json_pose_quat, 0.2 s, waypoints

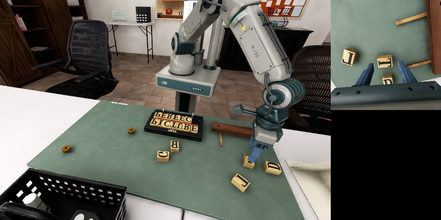R 498 406 72, 0 -1 -100, -100 3 0, 58. Base. Camera 927 263 476, -75 -32 -57, -40 92 1
{"arm": {"position": [0.498, 0.406, 0.072], "rotation": [0.002, 0.695, -0.719, 0.005], "gripper": 0.058}, "base": [0.000, 0.000, 0.000]}

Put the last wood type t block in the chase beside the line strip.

{"arm": {"position": [0.500, 0.410, 0.068], "rotation": [-0.001, 0.695, -0.719, 0.004]}}
